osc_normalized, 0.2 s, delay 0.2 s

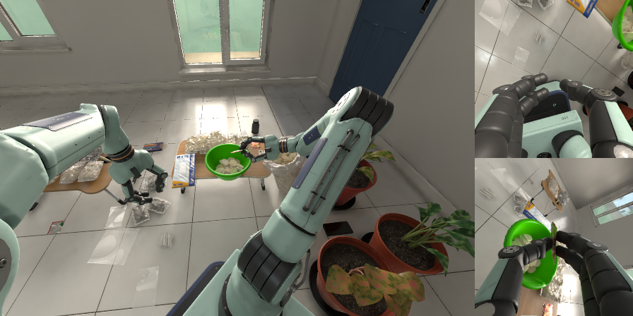R 436 -613 496, 86 35 -36, 48 -38 79, 0, tips 0 -12 176, 15 11 178, -15 11 177. L 483 -170 581, -5 -10 -99, -18 -98 11, 20, tips 0 22 176, 15 -21 178, -15 -21 178. Camera 23 -64 1098, 46 -55 -69, -77 -64 0

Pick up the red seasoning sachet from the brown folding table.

[-0.040, 0.109, 0.031, 0.025, -0.201, 0.087, 1.00, 0.000, 0.000, 0.000, 0.000, 0.000, 0.000, 0.000, 0.000, 0.000, -0.080, -0.181, 0.052, -0.062, 0.021, -0.070, 0.73, 0.000, 0.000, 0.000, 0.000, 0.000, 0.000, 0.000, 0.000, 0.000]
